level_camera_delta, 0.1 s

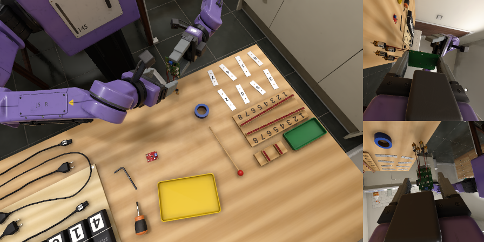R -71 450 283, 38 65 65, -86 0 51, 72. L -31 467 340, -52 0 -85, -1 -100 0, 74. Camera 634, -3 95 33, 100 3 0

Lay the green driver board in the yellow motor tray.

R502501504 L500500500500500500490
